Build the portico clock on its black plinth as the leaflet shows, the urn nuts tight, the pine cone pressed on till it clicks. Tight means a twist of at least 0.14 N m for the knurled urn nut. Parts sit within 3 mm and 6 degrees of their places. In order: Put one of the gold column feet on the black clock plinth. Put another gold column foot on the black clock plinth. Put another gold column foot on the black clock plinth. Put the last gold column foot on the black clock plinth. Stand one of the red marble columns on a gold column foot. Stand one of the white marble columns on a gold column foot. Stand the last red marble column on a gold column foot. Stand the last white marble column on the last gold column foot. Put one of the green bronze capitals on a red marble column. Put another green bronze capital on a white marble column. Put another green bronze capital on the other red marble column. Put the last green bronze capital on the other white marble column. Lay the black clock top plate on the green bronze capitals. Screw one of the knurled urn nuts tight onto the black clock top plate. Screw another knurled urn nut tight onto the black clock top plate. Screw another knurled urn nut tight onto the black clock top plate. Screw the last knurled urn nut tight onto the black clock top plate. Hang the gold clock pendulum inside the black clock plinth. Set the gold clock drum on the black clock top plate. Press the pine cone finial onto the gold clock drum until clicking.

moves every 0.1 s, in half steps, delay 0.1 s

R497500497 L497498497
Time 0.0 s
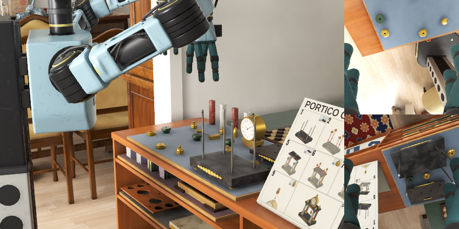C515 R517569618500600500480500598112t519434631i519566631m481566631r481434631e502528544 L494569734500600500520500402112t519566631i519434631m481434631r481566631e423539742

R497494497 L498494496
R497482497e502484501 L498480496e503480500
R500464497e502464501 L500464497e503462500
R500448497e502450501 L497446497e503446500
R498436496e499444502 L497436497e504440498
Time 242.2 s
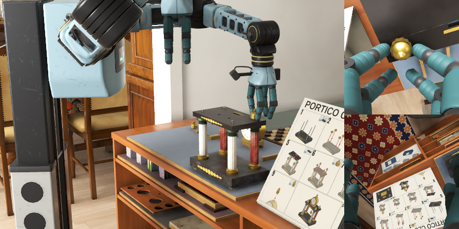C515 R501547555500600500502500600112t519434631i519566631m481566631r481434631e469520491 L559601630500600500483500598025t518520631i519479631m481488631r481512631e519535695

Lm500505500r500495500
Lm500505500r500495500
Lm500505500r500495500
Lt500495498i500506498m500505498r500495498
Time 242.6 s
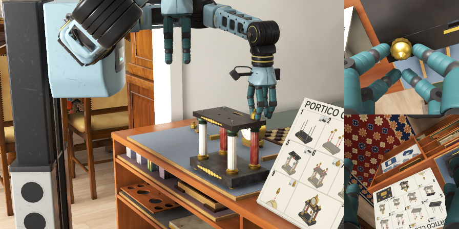C515 R500547555500600500502500600112t519434631i519566631m481566631r481434631e469520491 L559601630500600500483500598025t518520631i519479631m481493631r481507631e519535695

Lt500487496i500518494m500515492r500485492
Lt500481492i500528487m500524484r500476484
L498498499500506500500t500480491i500529486m500526482r500474482
L498498495500530500500t500482493i500526488m500523486r500477486
L497498489500560500500t500489496i500517494m500515492r500485492
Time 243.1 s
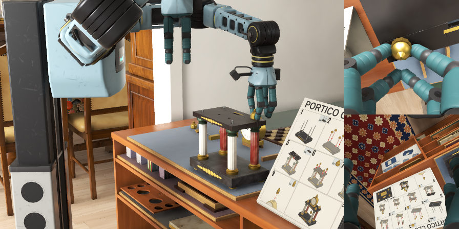C515 R501547555500600500502500600112t519434631i519566631m481566631r481434631e469520491 L559601630500600500485500599019t518517630i519482630m481495630r481505630e519535694

L494498485500590500500t500487496i500519493m500517491r500483491
L492498482500610500500t500485494i500522490m500520488r500480488
L489498483500622500500t500483493i500525488m500522486r500478486
L486498483500626500500t500481492i500528487m500525484r500475484
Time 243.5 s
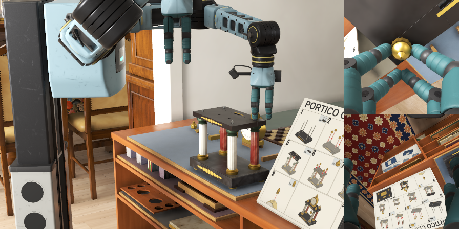C515 R501547555500600500502500600112t519434631i519566631m481566631r481434631e469520491 L559601627500600500539500592019t518517631i519482631m481495630r481505630e520536692

L483498486500626500500t500480491i500529486m500526483r500474483
L481498490500626500500
L478498495500624500500
L476498498500624500500
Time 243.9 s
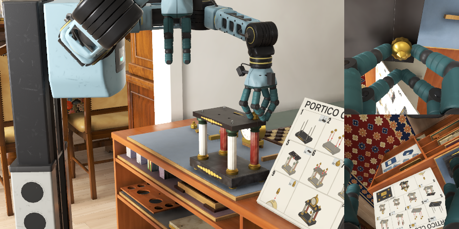C515 R501547554500600500502500600112t519434631i519566631m481566631r481434631e469520491 L556601625500600500593500538019t518517630i519482630m481495630r481505630e520536692

L476498503500624500500
L477498506500626500500
L478498511500626500500e496494512
L481498515500626500500
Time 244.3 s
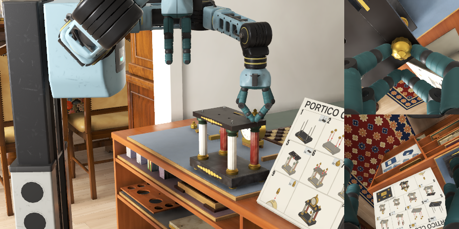C515 R501547554500600500502500600112t519434631i519566631m481566631r481434631e469520491 L552601624500600500593500462018t518517630i519482630m481495630r481505630e519536694

L483498518500624500500
L487498520500624500500
L492498523500624500500
L497498523500626500500
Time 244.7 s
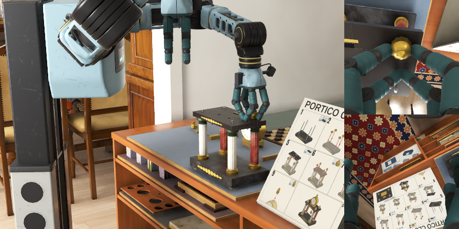C515 R500547554500600500502500600112t519434631i519566631m481566631r481434631e469520491 L550601627500600500540500409018t518517630i519482630m481495630r481505630e518536697

L501498523500626500500
L504498522500624500500
L506498519500612500500
L508498515500598500500
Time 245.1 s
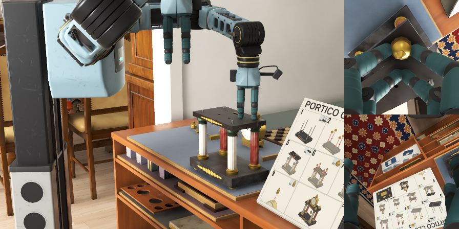C515 R500546555500600500502500600112t519434631i519566631m481566631r481434631e469520491 L549601631499600500466500406018t518516630i519482631m481495630r481505630e517537700

L509498512500584500500
L508498511500574500500
L505498507500560500500e499496502
Re504504500 L503498506501544498500e500494500
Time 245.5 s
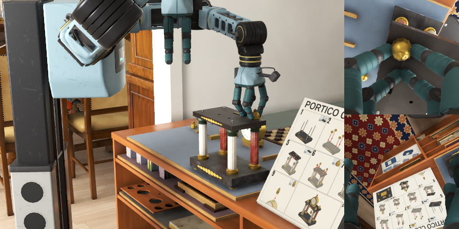C515 R500547555500600500502500600112t519434631i519566631m481566631r481434631e469520491 L551601633499600500424499435017t519516630i519483630m481495630r481505630e517537701

L503498504499526497500
hold
L499498502500504500500
hold
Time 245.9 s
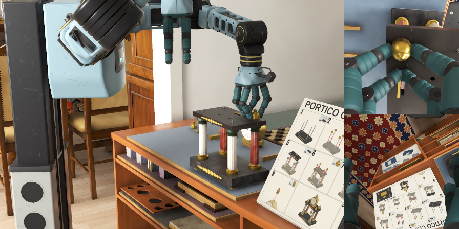C515 R500546555500600500502500600112t519434631i519566631m481566631r481434631e470520491 L552601633500600500415500448017t519516630i519483630m481495630r481505630e517536701

hold
L501498503500512500500
L503498504498524499500
L504498505498538499500
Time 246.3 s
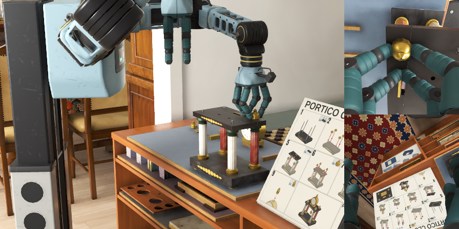C515 R500547555500600500502500600112t519434631i519566631m481566631r481434631e470520491 L552601633500600501413500451017t519516630i519483630m481495630r481505630e517536700

L506498506500548500500
L506498506500552500500
L507498504500554500500
L507498504500550500500
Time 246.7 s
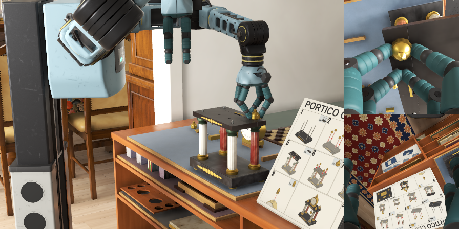C515 R500547554500600500502500600112t519434631i519566631m481566631r481434631e470520491 L553601634500600500403500477017t519516630i519483630m481495630r481505630e517537700

L505498503500544500500
L504498502500534500500
L502498501500524500500
hold
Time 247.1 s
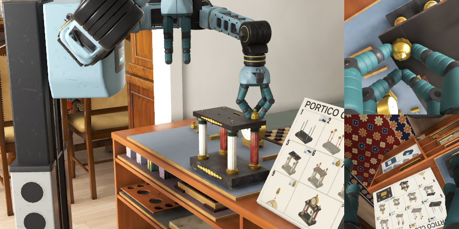C515 R500547554500600500502500600112t519434631i519566631m481566631r481434631e470520491 L554601634500600501400500502017t519516630i519483630m481495630r481505630e517537700

L499498502
hold
hold
L501498503498512499500
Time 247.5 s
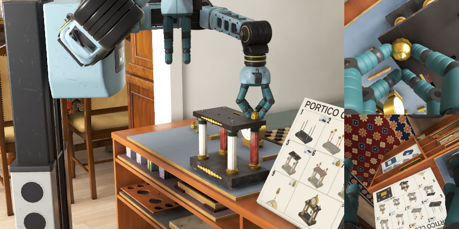C515 R500547555500600500502500600112t519434631i519566631m481566631r481434631e470520491 L554601634500600501400500506017t519516630i519483630m481495630r481505630e517537700

L502498501498524499500
L504498502500532500500
L504498500500536500500
L504498500500538500500
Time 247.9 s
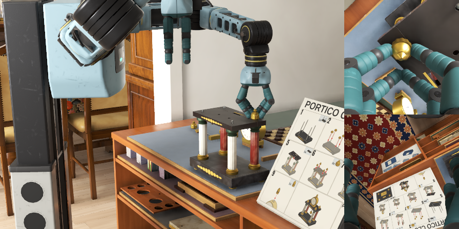C515 R500546555500600500502500600112t519434631i519566631m481566631r481434631e470520491 L555601634500600501402500522017t519516630i519483630m481495630r481505630e517537700

L504498500500538500500t499482492i501528485
L503498499500532500500
L503498499500524500500
hold
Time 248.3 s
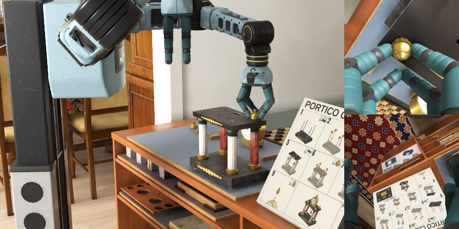C515 R501546555500600500502500600112t519434631i519566631m481566631r481434631e470520491 L556601633500600501409499540018t519517630i519483630m481495630r481505630e518537699

hold
hold
hold
L500498500498514499500
L503498499498526499500
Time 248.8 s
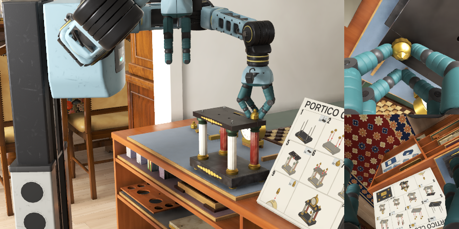C515 R500546555500600500502500600112t519434631i519566631m481566631r481434631e470520491 L556601633500600501410499543018t519517630i519483630m481495630r481505630e518537699

L503498499500534500500
L504498497500534500500
L504498497500536500500i501528485
L502498496500538500500i501528485
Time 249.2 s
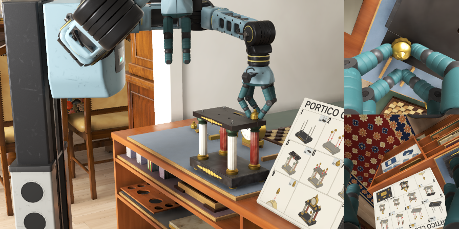C515 R500546555500600500502500600112t519434631i519566631m481566631r481434631e470520491 L557601633500600500419500559018t519517630i519483630m481495630r481505630e518537698

L502498496500534500500i501528485e501494494
L501498498500526500500i502528485
Li502528485
Li502528485
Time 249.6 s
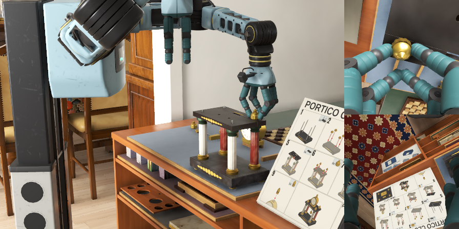C515 R501546555500600500502500600112t519434631i519566631m481566631r481434631e470520491 L558601632500600501431499572018t519517630i519483630m481495630r481505630e518537697

Li502529485
Li502529485
Li502529485
Lt499486495i502522490m500520488r500480488
Lt500495499i501508498m500507497r500493497
Lt500501500i500499500m500499500r500501500
Lt500503500i500497500m500497500r500503500
Lt499505500i500495500m500495500r500505500
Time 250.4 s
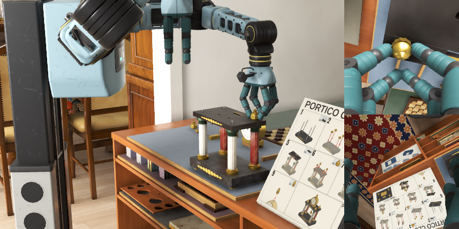C515 R500546555500600500502500600112t519434631i519566631m481566631r481434631e470520491 L558601632500600501432500573021t520519631i519481631m481493631r481507631e518537697

Lt499509500i500491500m500484500r500515500
Lr500515501
L497500501t500502500i500498500
Lt500498500i500502500m500494500r500507500
